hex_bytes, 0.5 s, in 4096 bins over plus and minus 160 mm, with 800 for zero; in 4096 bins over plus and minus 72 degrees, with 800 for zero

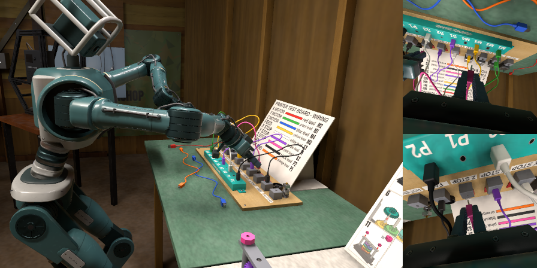R 211 381 1058, 68 71 17, -26 1 97, 13. L 16 301 1214, 76 63 19, -24 0 97, 13. Base. Camera 467, 1 25 97, 100 -3 0

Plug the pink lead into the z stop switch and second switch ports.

7EE7FF811800800800FFF800800800800800800FFC800800800
